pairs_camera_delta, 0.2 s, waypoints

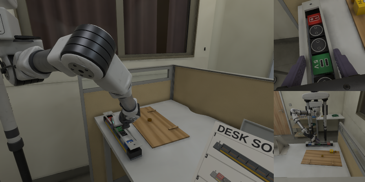R -98 182 810, -35 44 82, 88 -14 45, 57. Base. Camera 480, -1 -96 -29

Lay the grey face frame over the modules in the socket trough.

position x=+1 y=+2 z=-1 rotation rx=+0.0 ry=+0.1 rz=+0.0 grip=-8
